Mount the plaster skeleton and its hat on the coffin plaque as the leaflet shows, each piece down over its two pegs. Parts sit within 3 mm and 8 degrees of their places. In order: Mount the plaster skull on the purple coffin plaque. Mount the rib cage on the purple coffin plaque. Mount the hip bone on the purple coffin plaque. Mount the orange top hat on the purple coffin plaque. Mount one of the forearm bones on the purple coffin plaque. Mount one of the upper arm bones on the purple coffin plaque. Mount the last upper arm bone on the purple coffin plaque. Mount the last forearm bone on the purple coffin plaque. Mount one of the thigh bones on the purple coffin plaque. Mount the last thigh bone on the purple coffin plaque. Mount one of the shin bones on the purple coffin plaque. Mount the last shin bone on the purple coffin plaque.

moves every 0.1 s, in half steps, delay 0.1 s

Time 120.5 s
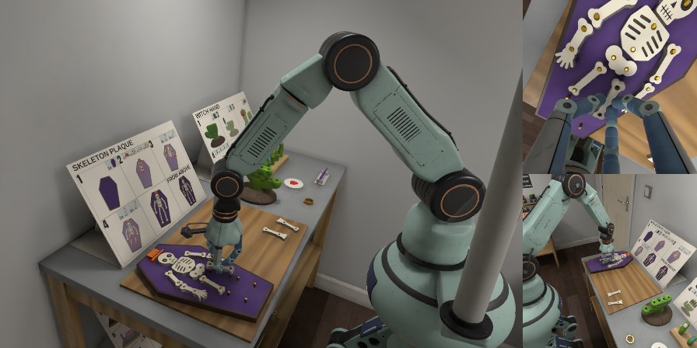C528 R488656416500600500519500598007t500484646i508507644m495507645e541525420

hold
R500502500500502500500
R501506501497506500500
R501510501496506502500
R501510501497504500500
R501508499
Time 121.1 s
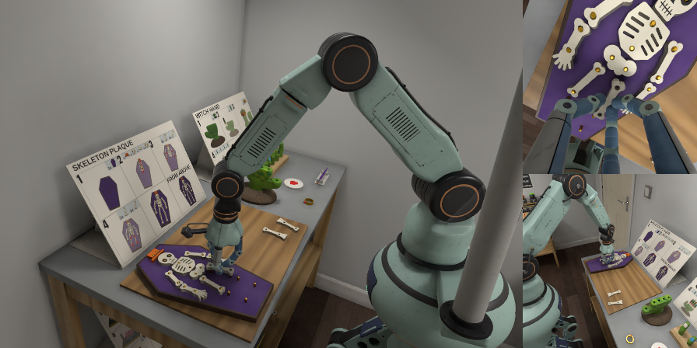C528 R488658416499600498522502597007t500484646i508507644m495507645e540525420

R501508499
R500506500
R500506500
R500508500
R500510500
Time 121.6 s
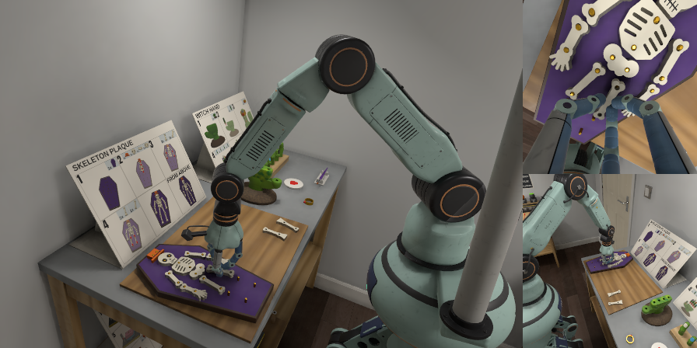C528 R488659416500600498523502597007t500484646i508507644m495507645e539526420

R500508500
R500504500
R500502500
Ri494495496m507491494
hold
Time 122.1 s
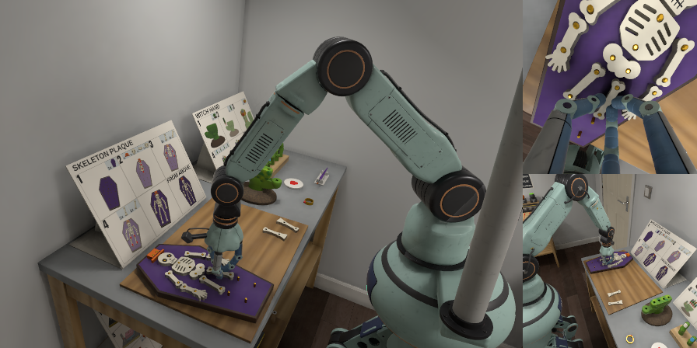C528 R488661416500600498523502597007t500484646i508507644m495507645e538528420

hold
Rt500506497i497497498m504495497
R499498501t500501500i499500500m500499500
Rt500498500i502501500m498501500
Rt500496500i504502500m497502500
Rt500495499i505502500m491504500
Ri506502502m489504501
